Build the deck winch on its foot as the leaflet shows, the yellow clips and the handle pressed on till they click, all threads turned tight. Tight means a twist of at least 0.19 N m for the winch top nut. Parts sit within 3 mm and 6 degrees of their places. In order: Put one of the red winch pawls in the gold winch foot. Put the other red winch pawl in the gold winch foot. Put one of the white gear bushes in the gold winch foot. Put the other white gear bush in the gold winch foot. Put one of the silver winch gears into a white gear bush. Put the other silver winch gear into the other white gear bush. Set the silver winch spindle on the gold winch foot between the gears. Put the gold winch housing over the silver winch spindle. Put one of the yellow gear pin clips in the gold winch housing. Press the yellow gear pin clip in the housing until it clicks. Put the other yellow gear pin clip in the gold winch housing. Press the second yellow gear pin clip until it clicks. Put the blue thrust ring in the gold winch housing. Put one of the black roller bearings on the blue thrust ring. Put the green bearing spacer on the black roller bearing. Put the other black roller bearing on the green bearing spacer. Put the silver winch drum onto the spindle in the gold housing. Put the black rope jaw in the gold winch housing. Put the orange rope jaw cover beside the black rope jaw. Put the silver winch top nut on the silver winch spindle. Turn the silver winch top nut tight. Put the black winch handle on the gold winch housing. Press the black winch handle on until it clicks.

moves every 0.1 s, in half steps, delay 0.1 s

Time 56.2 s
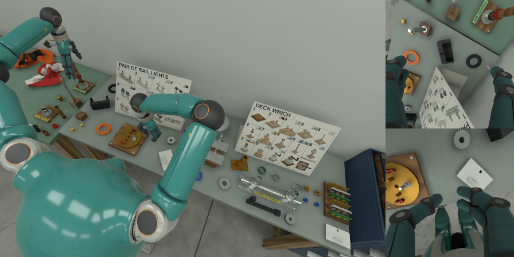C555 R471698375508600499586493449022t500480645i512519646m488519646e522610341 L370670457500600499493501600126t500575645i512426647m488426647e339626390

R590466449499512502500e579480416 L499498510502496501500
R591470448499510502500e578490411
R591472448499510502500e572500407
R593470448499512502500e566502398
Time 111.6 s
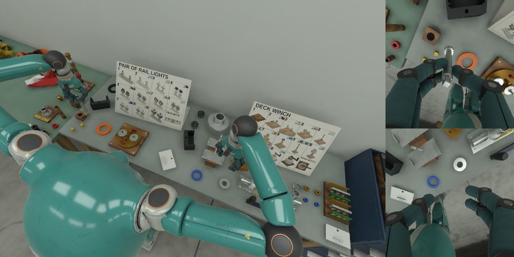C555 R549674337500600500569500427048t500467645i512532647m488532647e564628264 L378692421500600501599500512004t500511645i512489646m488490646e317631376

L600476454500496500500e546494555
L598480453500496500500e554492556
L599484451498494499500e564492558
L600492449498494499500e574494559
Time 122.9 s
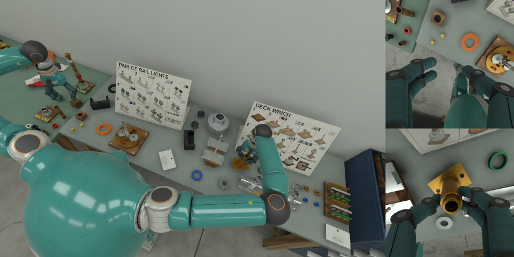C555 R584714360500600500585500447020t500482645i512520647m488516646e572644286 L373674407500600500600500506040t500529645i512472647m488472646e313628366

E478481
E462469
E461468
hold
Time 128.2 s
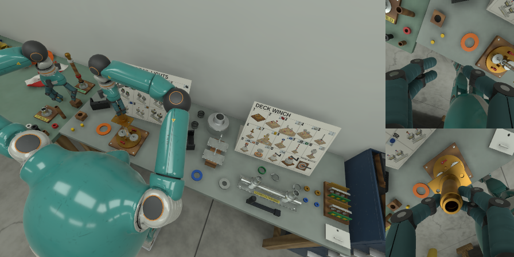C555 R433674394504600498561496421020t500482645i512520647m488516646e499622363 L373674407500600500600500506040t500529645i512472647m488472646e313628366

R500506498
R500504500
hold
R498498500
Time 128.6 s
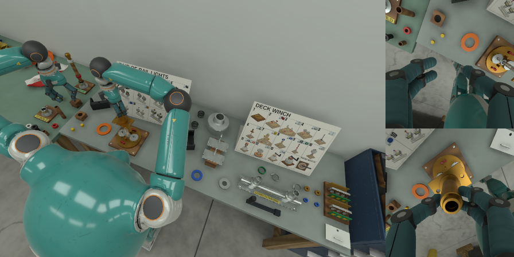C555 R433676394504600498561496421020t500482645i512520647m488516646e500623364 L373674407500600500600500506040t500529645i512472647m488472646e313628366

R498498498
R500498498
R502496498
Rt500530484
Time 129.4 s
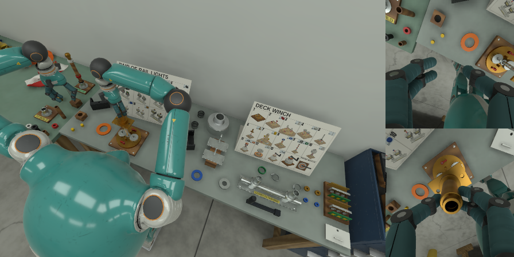C555 R433677394504600498561496421020t500482645i512520647m488516646e500623364 L373674407500600500600500506040t500529645i512472647m488472646e313628366

R499494496
R501494496
R502494498
R502496500
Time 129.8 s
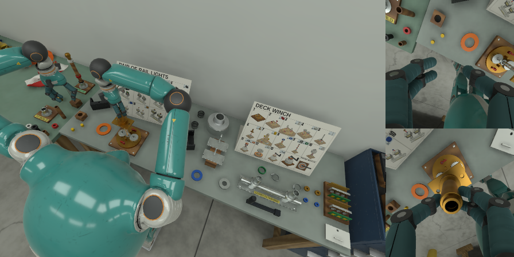C555 R433677393504600499561496421020t500482645i512520647m488516646e500623364 L373674407500600500600500506040t500529645i512472647m488472646e313628366

R500498500
hold
R500496500
hold
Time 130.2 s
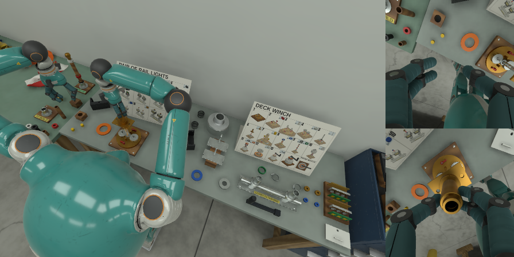C555 R433678393504600499561496421020t500482645i512520647m488516646e500624364 L373674407500600500600500506040t500529645i512472647m488472646e313628366

hold
R498504500500498498500
R498514498
R498526498
R500532500
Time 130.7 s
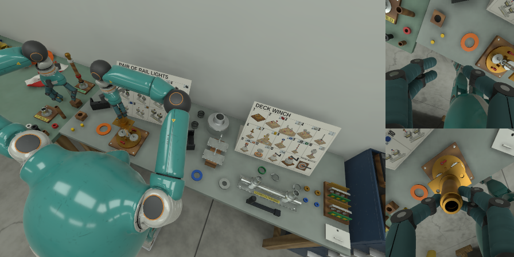C555 R433680393505600499562496422020t500482645i512520647m488516646e499625364 L373674407500600500600500506040t500529645i512472647m488472646e313628366

R500542500
R500548500
R500550498
R500548500
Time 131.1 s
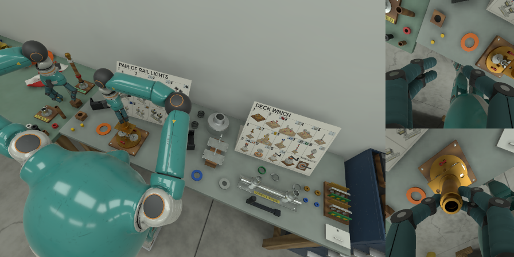C555 R433689393505600499562496422020t500482645i512520647m488516646e500629366 L373674407500600500600500506040t500529645i512472647m488472646e313628366

R498538500
R500524500
R500512498
R500506498
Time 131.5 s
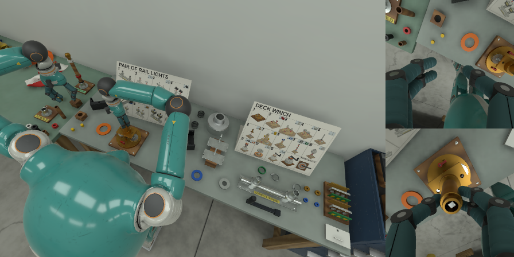C555 R433699393505600499562496422020t500482645i512520647m488516646e500634367 L373674407500600500600500506040t500529645i512472647m488472646e313628366

R500500500
hold
hold
hold
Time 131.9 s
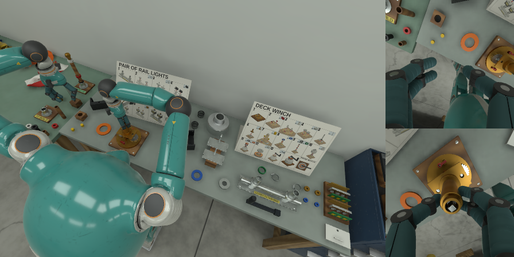C555 R433700393505600499562496422020t500482645i512520647m488516646e500635367 L373674407500600500600500506040t500529645i512472647m488472646e313628366

R498494498500500498500
R498496498t500530485i500472487m500476489
R500498498502500498500
hold
R500498500
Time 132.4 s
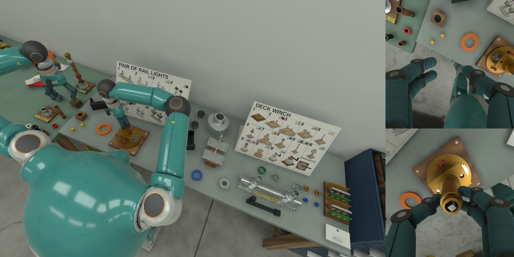C555 R433701393506600499562496422020t500482645i512520647m488516646e500635367 L373674407500600500600500506040t500529645i512472647m488472646e313628366

hold
R500498498
hold
hold
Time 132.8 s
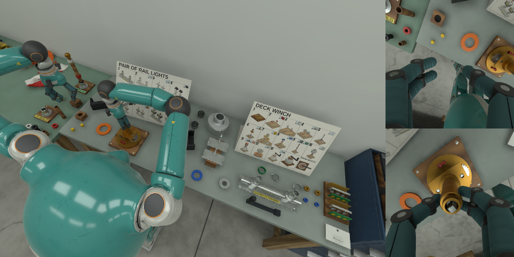C555 R433701393506600500562496422020t500481645i512520647m488516646e500635367 L373674407500600500600500506040t500529645i512472647m488472646e313628366

R500494500
R498494502
hold
R498496498
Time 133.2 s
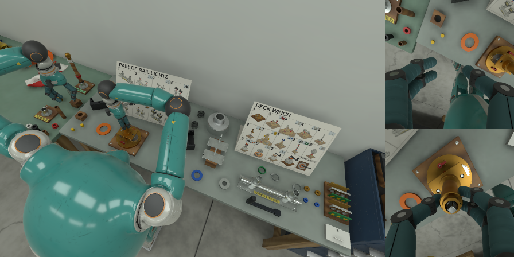C555 R433701393506600500562496422020t500481645i512520647m488516646e500635367 L373674407500600500600500506040t500529645i512472647m488472646e313628366

hold
hold
R502494498
R502496498
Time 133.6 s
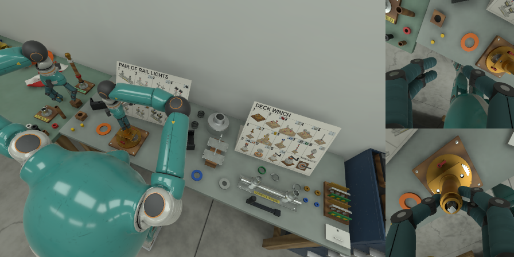C555 R433701393506600500562496422020t500481645i512520647m488516646e500635367 L373674407500600500600500506040t500529645i512472647m488472646e313628366

R500498500
hold
hold
hold
R498502500500502500500
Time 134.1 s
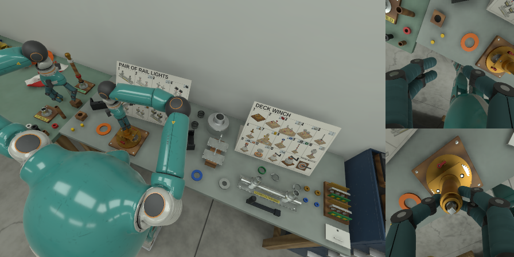C555 R433702393506600500562496422020t500481645i512520647m488516646e500636367 L373674407500600500600500506040t500529645i512472647m488472646e313628366

R498510500
R500510500
R500506500
hold
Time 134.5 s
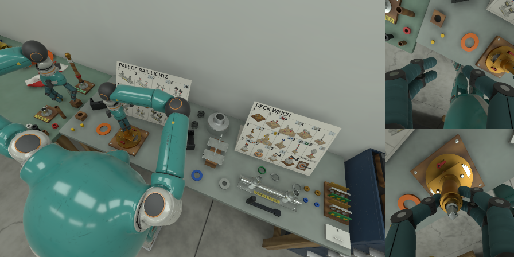C555 R433704393506600499561496421020t500481645i512520647m488516646e500637368 L373674407500600500600500506040t500529645i512472647m488472646e313628366

R500498500
R500496500
hold
hold
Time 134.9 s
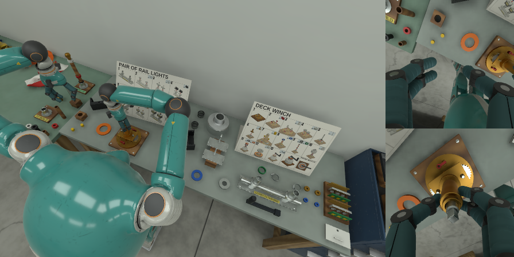C555 R433705393506600500561496421020t500481645i512520647m488516646e500637368 L373674407500600500600500506040t500529645i512472647m488472646e313628366

R500500498500500502500t500523490i500478491m500482492 L498522502500492500500t500496500i500504500m500504500
Rt500508497i500492498m500494498 L493544505500482500500t500496499i500503499m500503499
Rt500499500i500501500m500501500 L491548504500462500500t500486496i500511497m500510497
R498494500t500498500i500502500m500502500 L493542505498442498500t500497500i500503500m500502500
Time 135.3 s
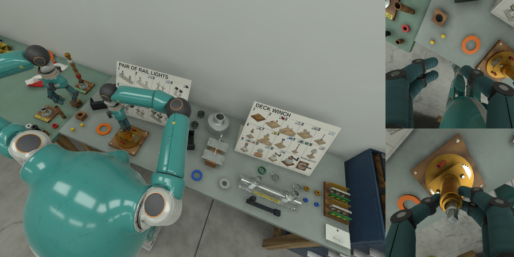C555 R433705393505600500561497421021t500480646i512521647m488517646e500638368 L372680408500600499599500515034t500526645i512475646m488475646e312629365

R498472500t500498500i500503500m500503500 L493538503498432498500t500488497i500510498m500509498
R504444499t500497500i500504500m500504500 L493538503498430500500t500504502i500498502m500498502
R523422496t500493499i500507499m500508500 L493538503498432500500
R546416493500498500500i500504499 L493540505498432498500t500507502
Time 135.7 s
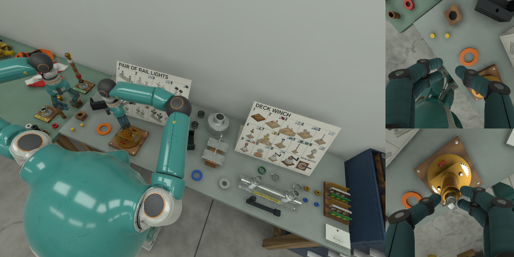C555 R434697393505600500561497421028t500477646i512525647m488520646e501634367 L370689409501600498580500560021t500519644i512480646m488480646e312629364

R572428487t500496500i500501500 L493538505498430498500i500498500
R593450483500498502500 L493538503498430498500
R606468480500496502500e597480460 L495538503500432498500
R608474476 L495538503500432498500
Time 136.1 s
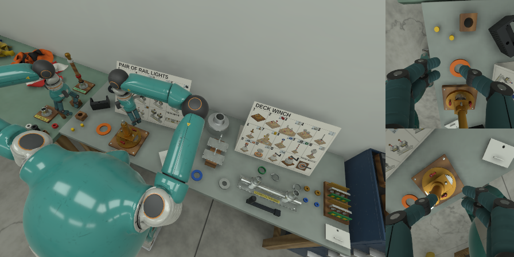C555 R450684390503600500563498422038t500472646i512527647m488526646e515627362 L369697409503600498540500592029t500524645i512477646m488477647e311629363

R606480467498498500500 L493538503500430498500
R603484461498498500500 L491540502500430498500
R600490454500498500500 L493538503501432496500
R599494450500496500500 L493538503501432496500
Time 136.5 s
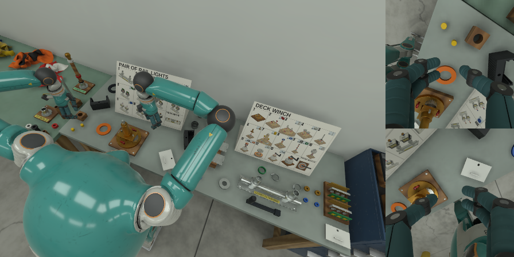C555 R473680383503600500564498423038t500472646i512527647m488526646e536625350 L368706410505600501490500599029t500524645i512477646m488477647e311629362

R600494446 L493538503500430498500
R600494446498498502500 L493538503500430498500
R598496448498498502500 L495538503500432498500
R598496446e559502395 L495540503500432498500
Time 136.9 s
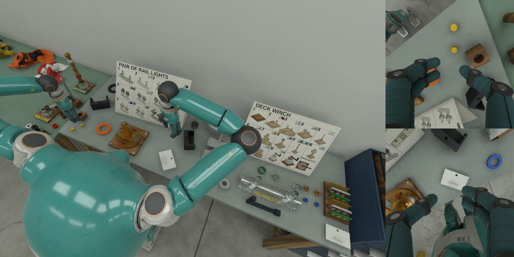C555 R494679372501600500566499425038t500472646i512527647m488526646e554627332 L366714411506600504442500582029t500524645i512477646m488477647e311630362

R598494446500498500500 L493540505502430498500
R596492443500496500500 L493540505502434498500
R595494441 L493542503500452498500
R595492441500498500500 L493540503500470498500
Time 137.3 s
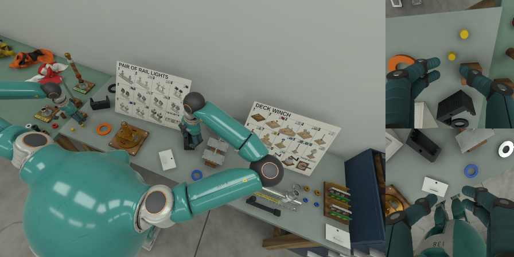C555 R515677360500600500567500426038t500472646i512527647m488526646e565628309 L365723412504600508411500546029t500524645i512477646m488477647e311631365

R595492439500498500500 L495526503502486500500
R594492437498498500500
R591490438
R587492441
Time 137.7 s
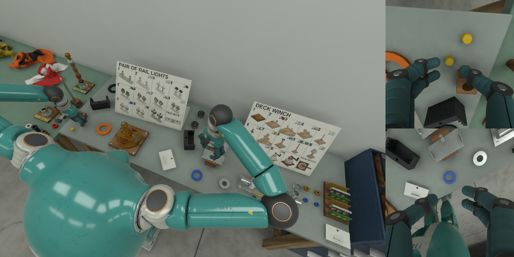C555 R535676347500600500568500427038t500472646i512527647m488526646e568629283 L364727412503600509407500537029t500524645i512477646m488477647e312633367

R572494453
R554496464
R528496481 L500500500
R509498494
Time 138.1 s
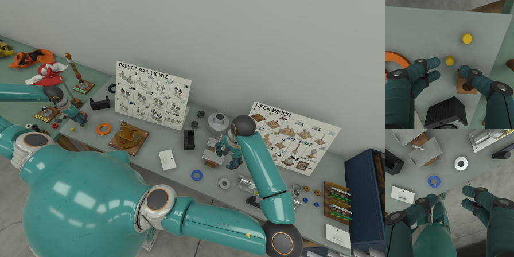C555 R549674337499600500568500427038t500472646i512527647m488526646e564628265 L364727412503600509407500538029t500524645i512477646m488477647e312633367

hold
hold
L498510498t500496500i500504500m500504500
L498522498t500498500i500502500m500502500
L498530498t500495499i500504499m500505499
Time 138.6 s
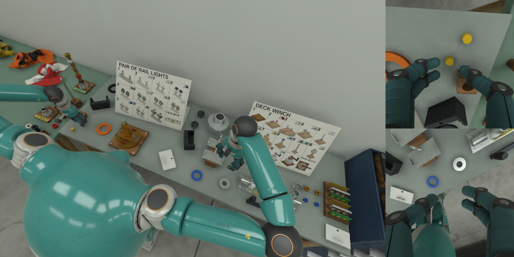C555 R550674337500600500568500427038t500472646i512527647m488526646e564628264 L364728412503600509407500538028t500523645i512478646m488478647e312633367

L498530500t500499500i500501500m500501500
L500526500t500496499i500503499m500503499
L500520500t500500501i500500501m500501500
L500510498t500497499i500502499m500503499
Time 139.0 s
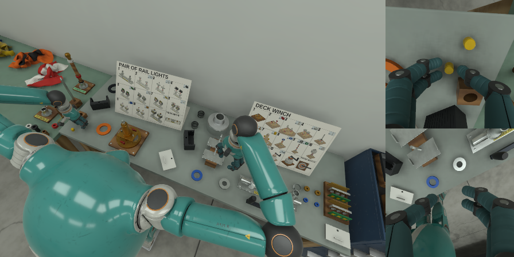C555 R549674337500600500568500427038t500472646i512527647m488526646e564628264 L364734412503600509407500538022t500520645i512481646m488481646e312635370

Lt500501501i500500501m500499501
L500500500
hold
Lt500498500m500502500
Lt500497500m500503500
hold
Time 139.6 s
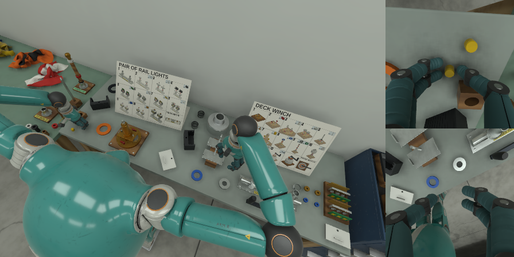C555 R549674337500600500568500427038t500472646i512527647m488526646e564628264 L364735412503600509407500538021t500519646i512482647m488481647e312636370

Lt500497500m500503500
Lt500497500m500503499
Lm500504499
hold
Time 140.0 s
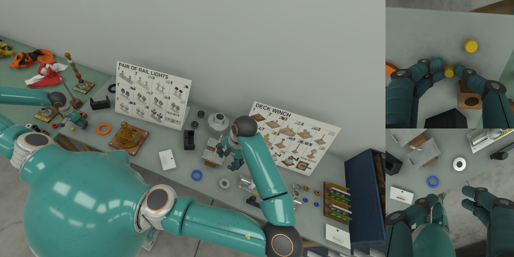C555 R549674337500600500568500427038t500472646i512527647m488526646e564628264 L364735412503600509407500538015t500515646i512482647m488485647e312636370

Lt500499500m500503500
Lt500498500m500503500
Lt500497500
Lt500496499
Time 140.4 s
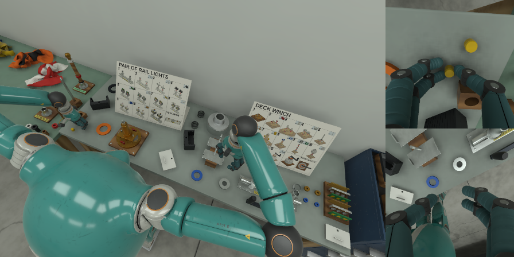C555 R549674337500600500568500427038t500472646i512527647m488526646e564628264 L364735412503600509407500538014t500515646i512482647m488487647e312636370

hold
Lt500497498
L500498500t500498498
L500484500
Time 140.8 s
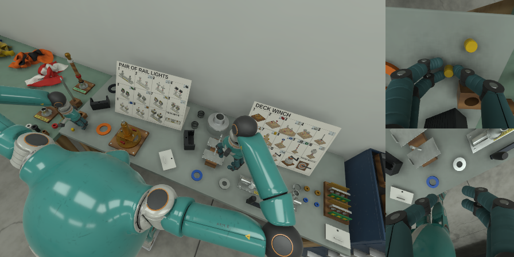C555 R549674337500600500568500427038t500472646i512527647m488526646e564628264 L364735412503600509407500538012t500513645i512482647m488486647e312636370

L500470500t500501500
L500476500t500502501
R500500500 L500490500t500501501
hold
